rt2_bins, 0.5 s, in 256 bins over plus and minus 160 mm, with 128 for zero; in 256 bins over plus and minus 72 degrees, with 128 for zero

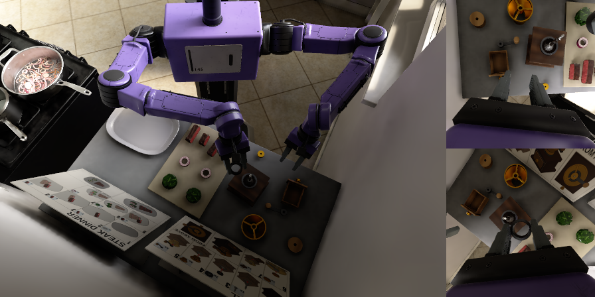R 522 63 194, 38 13 -92, 33 -95 0, 43. L 501 250 165, 32 -27 -91, -65 -76 -1, 40. Base. Camera 836 21 1074, -40 0 -92, 3 100 -1

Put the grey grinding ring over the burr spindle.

0 133 152 119 128 128 139 165 128 128 128 128 128 128 146 128 128 128
